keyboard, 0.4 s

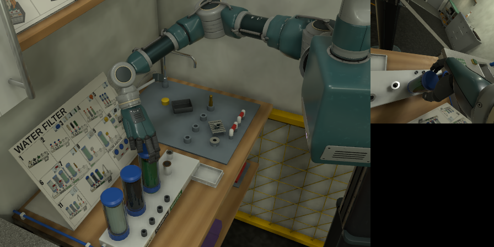R -121 772 815, 0 100 -1, 47 -1 -88, 67, tips 15 5 124, 24 88 125, 7 88 126, -10 40 66, -22 39 59. Base. Camera 962, -1 64 77, 100 2 0

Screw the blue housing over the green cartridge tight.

> s1 q46
